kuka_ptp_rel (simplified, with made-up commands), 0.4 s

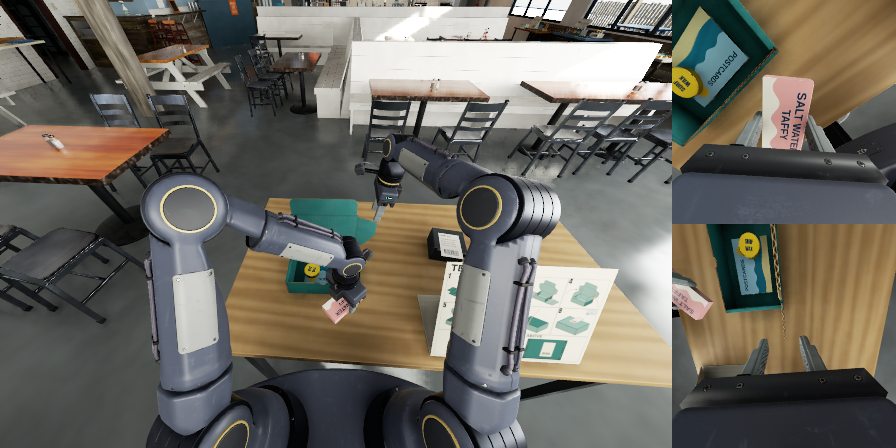R joints -14 43 -5 62 -8 77 -76, 583 -129 250, 0 14 -99, 100 -3 0, 44. L joints -20 44 24 111 -43 51 26, 349 -24 113, 0 0 -100, -75 -66 0, 57. Torso joints 509. Base. Head 0 46. Camera 54 0 744, 69 0 -72, 0 -100 0

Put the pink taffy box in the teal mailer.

R: PTP_REL {A1 0.00, A2 -0.02, A3 0.00, A4 0.11, A5 -0.01, A6 -0.10, A7 0.01}
L: PTP_REL {A1 1.45, A2 3.03, A3 -6.27, A4 -13.92, A5 5.69, A6 4.56, A7 12.37}
L: GRIP(51.5)
